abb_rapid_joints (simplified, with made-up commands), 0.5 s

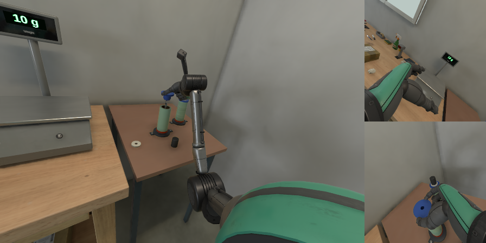R joints 52 27 19 108 1 -88 76, 621 -503 224, 81 11 -57, 14 -99 1, 35, tips 14 11 124, 15 77 125, 6 45 63, -10 43 56, -22 42 51. L joints 89 49 -29 138 52 -90 124, 486 89 373, 53 -77 -36, -83 -55 -5, 96, tips 15 12 123, 21 -106 124, 4 -106 125, -13 -107 122, -28 -104 102. Torso joints 136. Head -48 17. Camera 187 -70 400, 54 -71 -45, -72 -67 20
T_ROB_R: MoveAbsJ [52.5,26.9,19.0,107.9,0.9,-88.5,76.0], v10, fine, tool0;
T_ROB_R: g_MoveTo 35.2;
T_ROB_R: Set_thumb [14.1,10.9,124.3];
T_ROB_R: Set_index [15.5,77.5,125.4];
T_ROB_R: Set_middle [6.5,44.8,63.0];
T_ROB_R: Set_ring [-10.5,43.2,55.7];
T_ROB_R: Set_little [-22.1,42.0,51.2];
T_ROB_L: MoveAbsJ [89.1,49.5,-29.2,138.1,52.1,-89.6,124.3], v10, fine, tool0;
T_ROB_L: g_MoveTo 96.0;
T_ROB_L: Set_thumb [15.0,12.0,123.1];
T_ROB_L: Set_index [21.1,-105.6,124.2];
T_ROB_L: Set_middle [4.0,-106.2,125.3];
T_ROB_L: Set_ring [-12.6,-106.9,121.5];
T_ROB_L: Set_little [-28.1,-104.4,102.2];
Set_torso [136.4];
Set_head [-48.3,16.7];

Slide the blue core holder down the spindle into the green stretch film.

T_ROB_R: MoveAbsJ [50.6,26.4,19.9,107.9,1.0,-86.8,75.9], v30, fine, tool0;
T_ROB_R: g_MoveTo 19.8;
T_ROB_R: Set_thumb [17.2,40.8,118.6];
T_ROB_R: Set_index [18.2,47.4,117.3];
T_ROB_R: Set_middle [6.5,44.9,63.0];
T_ROB_R: Set_ring [-10.7,43.6,55.5];
T_ROB_R: Set_little [-21.7,42.0,51.2];
T_ROB_L: MoveAbsJ [89.2,49.4,-29.2,138.1,52.1,-89.7,124.3], v10, fine, tool0;
